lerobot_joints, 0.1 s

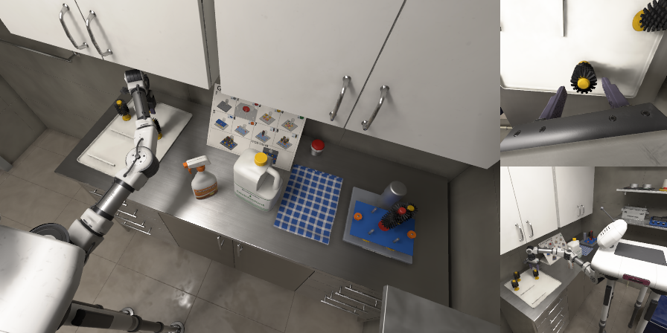R joints 25 99 -85 56 95 -100 114, 895 43 139, -1 0 -100, 99 14 -1, 66. Torso joints 676. Base. Camera 147 -569 1124, 52 10 -85, 23 -97 3
{"j1.pos": 24.7, "j2.pos": 98.5, "j3.pos": -84.7, "j4.pos": 56.2, "j5.pos": 94.6, "j6.pos": -99.5, "j7.pos": 114.4, "grip.pos": 60, "t1.pos": 676.0, "forward.pos": 0.0, "left.pos": 0.0, "turn_left.pos": 0.0}

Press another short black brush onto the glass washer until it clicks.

{"j1.pos": 25.0, "j2.pos": 97.8, "j3.pos": -84.9, "j4.pos": 56.8, "j5.pos": 94.2, "j6.pos": -98.9, "j7.pos": 114.6, "grip.pos": 60, "t1.pos": 675.9, "forward.pos": 0.1, "left.pos": -0.3, "turn_left.pos": 0.0}
